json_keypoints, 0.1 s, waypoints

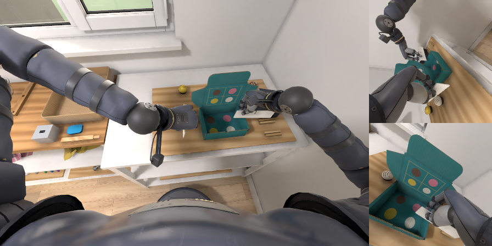R 463 -248 153, 0 12 -99, 100 7 1, 0, tips 15 40 124, 24 54 125, 5 52 126, -10 42 56, -22 42 51. L 383 -4 183, 46 6 -88, -11 99 1, 0, tips 15 -40 124, 24 -51 126, 7 -54 125, -10 -42 56, -22 -42 51. Base. Camera 118 -1 638, 51 0 -86, -1 -100 0
{"right": {"points": [462.6, -262.0, 272.2, 452.7, -248.5, 153.0, 472.6, -247.1, 153.1], "thumb": [14.8, 40.2, 124.3], "index": [23.7, 53.6, 125.0], "middle": [5.2, 52.5, 126.1], "ring": [-10.5, 42.4, 56.0], "little": [-22.0, 41.7, 50.8]}, "left": {"points": [327.3, -10.7, 289.4, 381.9, 6.3, 183.4, 384.1, -13.6, 183.2], "thumb": [15.5, -39.6, 124.4], "index": [24.2, -51.2, 125.5], "middle": [6.8, -54.1, 125.3], "ring": [-10.0, -42.5, 56.1], "little": [-21.9, -41.7, 50.8]}, "base": [0.0, 0.0, 0.000]}

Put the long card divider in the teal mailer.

{"right": {"points": [474.7, -164.7, 279.7, 464.1, -152.2, 160.4, 484.1, -150.6, 160.4], "thumb": [17.0, 58.1, 117.2], "index": [21.8, 46.9, 122.7], "middle": [5.0, 42.3, 121.1], "ring": [-9.7, 41.9, 56.4], "little": [-21.2, 40.8, 51.4]}, "left": {"points": [325.6, 5.7, 289.7, 379.7, 22.0, 183.3, 381.9, 2.1, 183.2], "thumb": [18.7, -56.5, 118.2], "index": [21.7, -41.6, 121.4], "middle": [5.7, -46.9, 121.9], "ring": [-10.1, -42.7, 56.0], "little": [-21.2, -40.9, 51.2]}, "base": [0.3, 0.0, 0.000]}
